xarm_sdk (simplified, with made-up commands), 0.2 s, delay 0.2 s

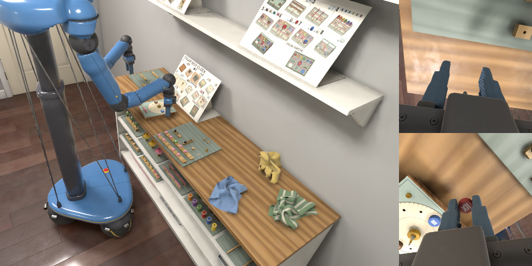R 489 -49 869, 0 0 -100, -30 -96 1, 21. L 336 472 904, 6 4 -100, 25 -97 -3, 44. Base. Camera 117 -1449 1862, 31 73 -61, 94 -32 10
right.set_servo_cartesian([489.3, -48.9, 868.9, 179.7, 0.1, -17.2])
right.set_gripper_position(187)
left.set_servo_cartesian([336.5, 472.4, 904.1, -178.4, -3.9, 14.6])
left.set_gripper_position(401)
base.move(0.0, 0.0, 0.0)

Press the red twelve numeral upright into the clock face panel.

right.set_servo_cartesian([510.4, 46.2, 869.1, 180.0, 0.0, -20.1])
right.set_gripper_position(2)
base.move(-0.1, -0.1, 0.0)
